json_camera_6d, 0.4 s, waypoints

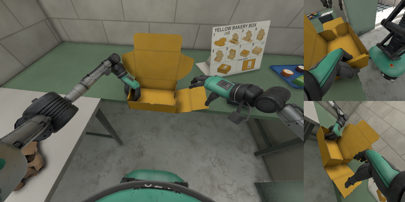R 207 -29 479, -15 25 96, -61 -79 11, 88, tips 15 -6 124, 21 94 127, 4 99 125, -12 98 122, -27 94 107. L -111 -7 618, -10 86 50, -99 -15 6, 3, tips 19 -36 125, 21 -53 125, 5 -54 125, -12 -54 120, -28 -52 109. Base. Head 4 46. Camera 505, -1 -62 -79
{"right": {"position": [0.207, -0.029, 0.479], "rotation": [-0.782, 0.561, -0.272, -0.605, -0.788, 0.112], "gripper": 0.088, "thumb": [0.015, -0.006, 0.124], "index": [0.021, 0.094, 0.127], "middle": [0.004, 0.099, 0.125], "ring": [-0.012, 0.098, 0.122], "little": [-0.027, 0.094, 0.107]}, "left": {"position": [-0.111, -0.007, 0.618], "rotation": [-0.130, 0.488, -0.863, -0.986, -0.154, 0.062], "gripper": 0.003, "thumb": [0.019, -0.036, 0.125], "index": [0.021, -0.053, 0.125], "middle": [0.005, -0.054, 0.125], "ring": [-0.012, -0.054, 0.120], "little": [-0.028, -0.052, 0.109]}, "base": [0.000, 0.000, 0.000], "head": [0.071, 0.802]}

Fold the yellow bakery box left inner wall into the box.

{"right": {"position": [0.295, 0.014, 0.489], "rotation": [-0.751, 0.644, -0.147, -0.658, -0.748, 0.086], "gripper": 0.072, "thumb": [0.015, 0.001, 0.125], "index": [0.021, 0.090, 0.125], "middle": [0.004, 0.090, 0.125], "ring": [-0.012, 0.089, 0.122], "little": [-0.027, 0.092, 0.109]}, "left": {"position": [-0.113, 0.005, 0.626], "rotation": [-0.109, 0.411, -0.905, -0.988, -0.149, 0.052], "gripper": 0.000, "thumb": [0.022, -0.080, 0.098], "index": [0.020, -0.032, 0.114], "middle": [0.005, -0.043, 0.119], "ring": [-0.012, -0.052, 0.120], "little": [-0.027, -0.051, 0.108]}, "base": [0.000, 0.000, 0.000], "head": [0.069, 0.802]}
